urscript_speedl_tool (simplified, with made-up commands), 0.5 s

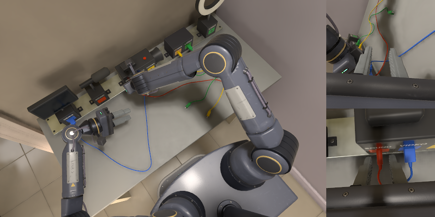R -170 875 459, -32 84 44, 81 0 58, 29. L -178 824 287, 82 34 46, -11 89 -45, 29. Base. Camera 954, -4 94 35, 100 4 0

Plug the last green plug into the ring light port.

right: speedl(in_tool([-0.051, 0.169, -0.116, 0.34, -0.01, -0.11]), a=5)
right: rq_move(178)
left: speedl(in_tool([0.026, -0.011, 0.106, -0.05, -0.28, -0.62]), a=5)
left: rq_move(187)
set_base([0.000, 0.000, 0.000])
